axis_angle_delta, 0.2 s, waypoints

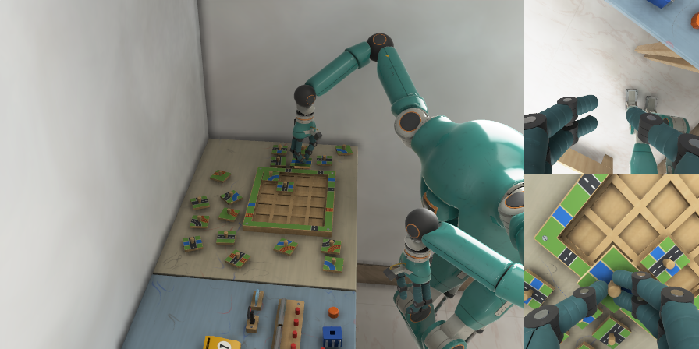R 331 -500 99, 0 1 -100, 96 29 0, 3, tips 0 -12 146, 12 9 147, -12 9 147. L 400 244 141, 1 1 -100, 0 -100 -1, 27, tips 0 23 145, 12 -21 146, -12 -21 146. Base. Camera 1078 1053 1199, -29 -77 -56, -93 37 -2

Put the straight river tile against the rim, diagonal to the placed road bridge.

right position: 0.3 -0.1 -0.2; rotation: 0.40 0.92 0.02 0.3; gripper: 0.0; thumb: 0.0 0.1 0.0; index: 0.0 -0.1 -0.1; middle: 0.0 -0.2 -0.1
left position: 0.3 -0.2 -0.1; rotation: 0.39 0.92 -0.03 0.3; gripper: 2.7; thumb: 0.0 0.0 0.0; index: 0.0 0.0 0.0; middle: 0.0 0.0 0.0
base: -0.2 0.1 0.0
